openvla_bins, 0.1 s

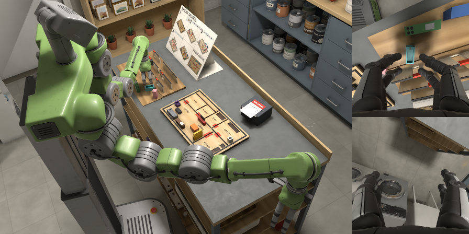R 371 307 1112, 10 68 73, 60 -62 50, 126, tips 18 -74 147, 18 74 147, -18 74 147, -18 -74 147. L -162 -218 1964, 9 68 73, -11 -72 68, 37, tips 18 26 146, 18 -27 147, -18 -27 146, -18 27 147. Base. Camera 1353, -10 -68 -73

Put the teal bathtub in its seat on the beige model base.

128 128 128 128 128 128 255 128 128 128 128 128 128 128 128 128 128 128 128 128 130 131 128 128 128 74 128 128 128 128 128 128 128 128 128 128 128 128 128 128 128
